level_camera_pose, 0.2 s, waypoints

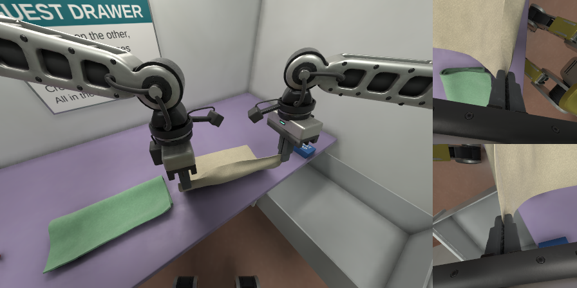R 178 286 261, 11 99 -10, -31 13 94, 2. L -68 285 181, 4 99 -13, 31 -14 -94, 2. Base. Head 0 43. Camera 1248, 0 68 73, 100 0 0
R544572315511599490469513594002 L483571295504599487531486406002 B500500500 E500500

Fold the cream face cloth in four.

R546575310513598483470520593000 L484575290506598480531479407000 B500500499
